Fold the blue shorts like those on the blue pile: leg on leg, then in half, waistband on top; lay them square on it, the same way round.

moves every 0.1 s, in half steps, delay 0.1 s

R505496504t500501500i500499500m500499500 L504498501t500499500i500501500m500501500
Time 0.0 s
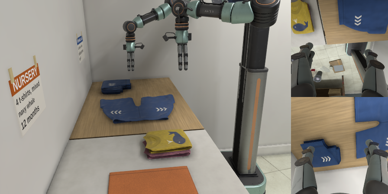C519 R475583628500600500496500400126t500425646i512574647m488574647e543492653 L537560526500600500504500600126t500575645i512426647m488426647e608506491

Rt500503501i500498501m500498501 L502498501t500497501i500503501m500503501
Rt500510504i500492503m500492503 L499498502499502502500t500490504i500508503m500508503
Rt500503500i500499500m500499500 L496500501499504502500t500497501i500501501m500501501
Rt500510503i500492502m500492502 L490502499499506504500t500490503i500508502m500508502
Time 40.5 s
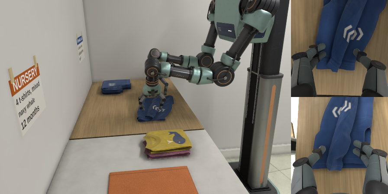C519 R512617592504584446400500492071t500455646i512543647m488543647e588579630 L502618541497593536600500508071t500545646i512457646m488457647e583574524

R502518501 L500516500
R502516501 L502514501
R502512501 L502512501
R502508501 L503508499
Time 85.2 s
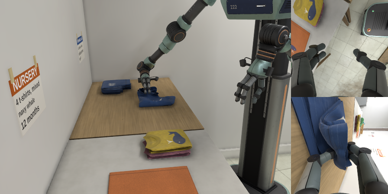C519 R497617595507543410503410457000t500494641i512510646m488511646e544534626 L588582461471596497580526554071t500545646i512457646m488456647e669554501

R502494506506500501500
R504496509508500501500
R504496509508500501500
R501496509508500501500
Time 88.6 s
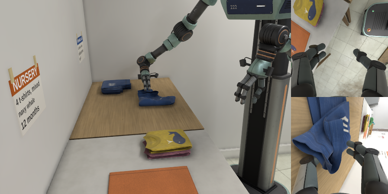C519 R497616601507556418504417444036t500473646i512526647m488526647e556535641 L588582461471596497580526554071t500545646i512457646m488456647e669555500

R501500502506500501500t500497500i500504500m500503500
R502500503511500502500t500497500m500503500
R502498503516500501500t500497500i500503500m500503500
R502496503520500500500t500496500i500504500m500504500
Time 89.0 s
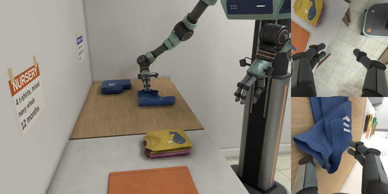C519 R497617601507561421505421439043t500469646i512530647m488530647e557535642 L588582461471596497580526554071t500545646i512457646m488456647e669555501

R502494503524502502500
R502496503527500503500t500496500i500504500m500504500
R502494503528500502500t500497500
R503494500530500503500t500495500i500505500m500505500
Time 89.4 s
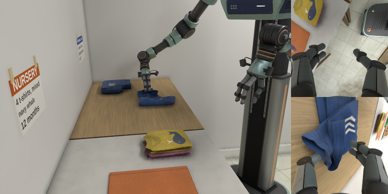C519 R497617602506574433506433426051t500465646i512534647m488533647e561532649 L588582461471596497580526554071t500545646i512457646m488456647e669555500

R503494500532500504500t500497500
R503494500534500503500t500495500i500505500m500505500
R502494499534500503500
R502494499532500504500t500495500i500505500m500505500
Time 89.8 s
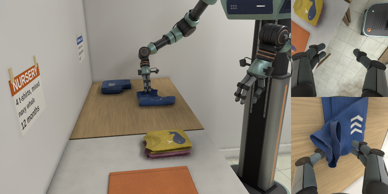C519 R497616603504588453507453412060t500461646i512538647m488538647e562530652 L588582461471596497580526554071t500545646i512457646m488456647e669555500

R502494499532500504500
R503496500531500502500t500495500i500505500m500505500
R503496500531500502500m500504500
R502498499528500502500t500495500i500505500m500505500
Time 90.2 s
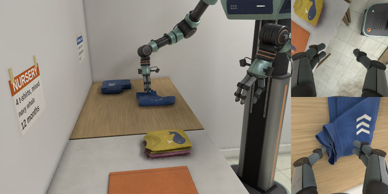C519 R497616603502597476508476403070t500456646i512543647m488543647e563532650 L588582461471596497580526554071t500545646i512457646m488456647e669555500

R502498499524500502500m500504500
R503500498521500502500t500496500i500505500m500505500
R503500500516500501500t500496500i500504500m500504500
R503500500513500501500t500496500i500505500m500505500
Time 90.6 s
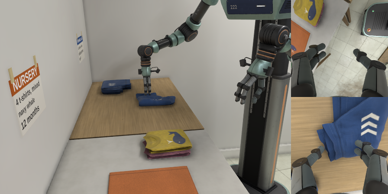C519 R496616603501600493508492401079t500451646i512548647m488548647e564536645 L588582461471596497580526554071t500545646i512457646m488456647e669555501

R501500502508500501500t500496500
R502500503t500496500i500504500m500504500
R504502505
R502500503
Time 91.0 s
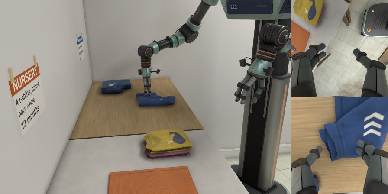C519 R496617604500600498508498400089t500446646i512552647m488552647e564538642 L588582461471596497580526554071t500545646i512457646m488456647e669555501

hold
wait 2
R502496499t500501500i500500499m500500499
R503496498t500502500i500501500m500501500
R505492494503500500500t500501500i500499500m500499500
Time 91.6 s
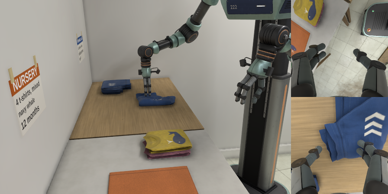C519 R496617604500600497508497400090t500445646i512553647m488553647e564538643 L588582461471596497580526554071t500545646i512457646m488456647e669555501

R506490491i500500499m500499500
R505486487503500500500t500505500i500496500m500496500
R508486487504500499500t500503500i500498500m500497500
R508484484504500499500t500505500i500495500m500496500
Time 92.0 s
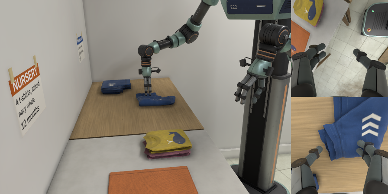C519 R497616603500600499508499400089t500447646i512553647m488553647e564539642 L588582461471596497580526554071t500545646i512457646m488456647e669555501

R507482483506500501500t500512500i500490500m500490500
R508482480506500501500t500499500i500498500m500498500
R510482476506500501500t500507500i500493500m500492500
R513482473506500501500t500496500i500501500m500501500
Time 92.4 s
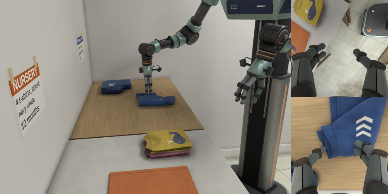C519 R498612599500600503508503400072t500456646i512545647m488545647e565541639 L588582461471596497580526554071t500545646i512457646m488456647e669555501

R513482471506500501500t500501500i500496500m500496500
R514486468507500500500t500508499i500492499m500492499
R514488465508500501500t500502500i500499500m500499500
R515492462508500501500t500503500i500498500m500498500
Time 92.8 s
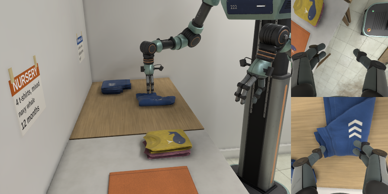C519 R501609593500600508508508401068t500456646i512542646m488542647e567544633 L588582461471596497580526554071t500545646i512457646m488456647e669555501

R516496464508500501500t500498500i500502500m500502500
R516502464508500501500
R514506465510500500500t500501500i500499500m500499500
R514510468510500500500t500501500m500499500
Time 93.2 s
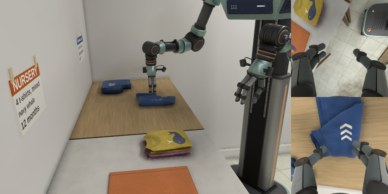C519 R503608585498599514508514401066t500458646i512541646m488541646e570549622 L588582461471596497580526554071t500545646i512457646m488456647e669555501

R512514469508500501500t500501500i500499500
R513520473508500501500t500504499i500497500m500497500
R511522477508500501500t500500499i500499500m500499500
R508524484506500501500t500501500
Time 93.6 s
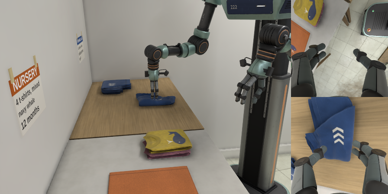C519 R506612579498598521508521402063t500459646i512540646m488540647e573553611 L588582461471596497580526554071t500545646i512457646m488456647e669555501

R506524488504500499500
R505524494
R502522499
R501522502
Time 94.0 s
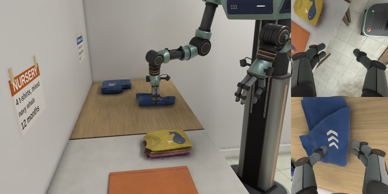C519 R507617576499597524508524403061t500460645i512539646m488539647e574553605 L588582461471596497580526554071t500545646i512457646m488456647e669555501

R501518502
R502516503
R502512503
R501508502
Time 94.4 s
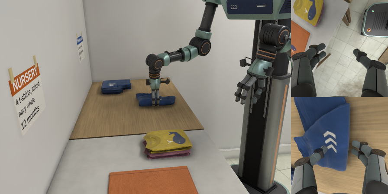C519 R507621576499597524508524403061t500460645i512539646m488539647e574553604 L588582461471596497580526554071t500545646i512457646m488456647e669555501

R501504502
hold
hold
hold
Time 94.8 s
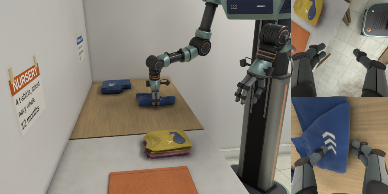C519 R507623576499597524508524403061t500460645i512539646m488539647e574553604 L588582461471596497580526554071t500545646i512457646m488456647e669555501

R501500502498500501500
R501502502
R501502502498500501500
R501502502
R501502504t500504500i500497500m500497500
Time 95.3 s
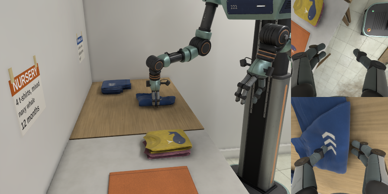C519 R507624576498597523508523403061t500460645i512539646m488539646e574553605 L588582461471596497580526554071t500545646i512457646m488456647e669554501

R501502504503500500500t500510499i500493500m500493500
R500502507t500518496i500486498m500486498
R502502506506500501500t500520495i500484497m500483497
R502500506506500501500t500496501i500501501m500501501
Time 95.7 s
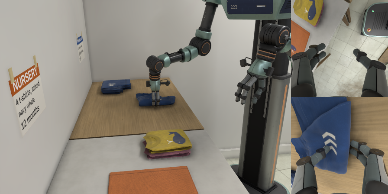C519 R507624577498597524507524403046t500469644i512533646m488532646e574553605 L588582461471596497580526554071t500545646i512457646m488456647e669555501

R501498504t500491503i500504502m500504502
R501496504504500502500t500490503
R501498504506500501500t500499501i500501501m500501501
R501500504506500501500
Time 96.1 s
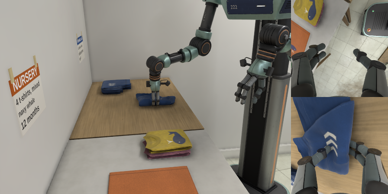C519 R507624578497596526507527404043t500469645i512530646m488529646e575553604 L588582461471596497580526554071t500545646i512457646m488456647e669554501

R500500507506500501500t500503500i500497500m500498500
R500502507507500500500t500505499i500496499m500496499
R502502506507500500500t500511497i500491498m500490498
R502500506507500500500t500519494i500485496m500484496
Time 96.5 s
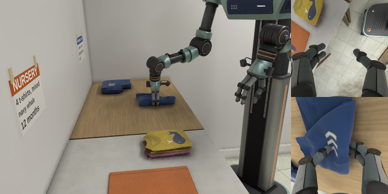C519 R507624579497595531507531405040t500471645i512528646m488528646e574553602 L589582461471596497580526554071t500545646i512457646m488456647e669555501

R502498506507500500500t500524491i500481495m500480494
R501498504508500501500i500484496m500484495
R502500503508500501500t500509497i500491498m500491498
R501500504508500501500t500502501i500497501m500496501
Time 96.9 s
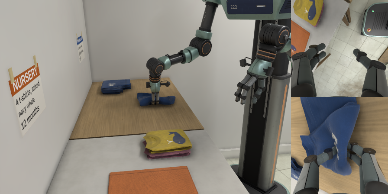C519 R507624580497593536507536407005t500490639i512513642m488512642e574553600 L588582461471596497580526554071t500545646i512457646m488456647e669555501

R501500504508500501500t500500502i500499501m500499501
R501500504511500502500t500499502i500501501m500500501
R502500506513500501500i500500501m500500501
R502500506513500501500t500499501i500501501
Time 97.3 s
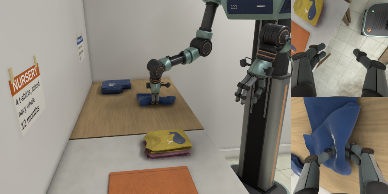C519 R507624581496590543507543410007t500488642i512512644m488512644e574553598 L588582461471596497580526554071t500545646i512457646m488456647e669554501

R501500504511500502500t500501500i500499501
R501498504t500506498i500495499m500495499
R502498506503500500500t500508497i500494498m500493498
Rt500507498i500495499
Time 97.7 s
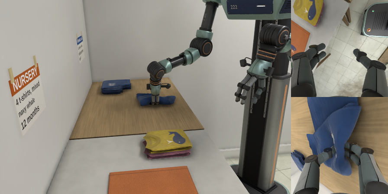C519 R507624581496587549507549413007t500487643i512512645m488512645e574553595 L588582461471596497580526554071t500545646i512457646m488456647e669555501

Rt500504499i500497499m500496499
Rt500505499i500496499m500496499
Rt500509497i500493498m500493498
Rt500512495i500491497m500490497
Rt500518491i500485494m500485494
Rt500520489i500483493m500483492
Rt500522488i500482492m500482491
